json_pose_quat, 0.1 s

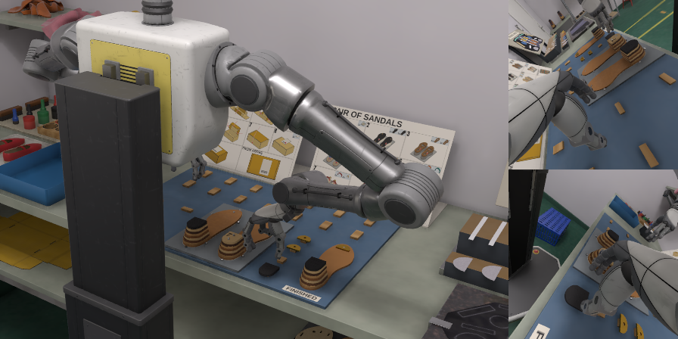R 242 -172 76, 1 1 -100, 0 100 1, 62, tips 12 12 134, 26 90 136, 7 90 135, -11 43 71. L 441 235 119, 0 0 -100, 0 100 0, 75, tips 11 -5 134, 26 -96 136, 7 -96 136, -11 -44 71. Base. Camera -1089 -947 989, 78 48 -41, 53 -85 3
{"right": {"position": [0.242, -0.172, 0.076], "rotation": [0.003, 0.001, 1.000, 0.004], "gripper": 0.062, "thumb": [0.012, 0.012, 0.134], "index": [0.026, 0.090, 0.136], "middle": [0.007, 0.090, 0.135], "ring": [-0.011, 0.043, 0.071]}, "left": {"position": [0.441, 0.235, 0.119], "rotation": [0.001, 0.001, 1.000, -0.001], "gripper": 0.075, "thumb": [0.011, -0.005, 0.134], "index": [0.026, -0.096, 0.136], "middle": [0.007, -0.096, 0.136], "ring": [-0.011, -0.044, 0.071]}, "base": [0.000, 0.000, 0.000]}

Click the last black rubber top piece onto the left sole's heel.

{"right": {"position": [0.240, -0.184, 0.057], "rotation": [0.002, 0.001, 1.000, 0.002], "index": [0.026, 0.089, 0.136], "middle": [0.007, 0.089, 0.135], "ring": [-0.011, 0.044, 0.071]}, "left": {"middle": [0.007, -0.097, 0.136]}}
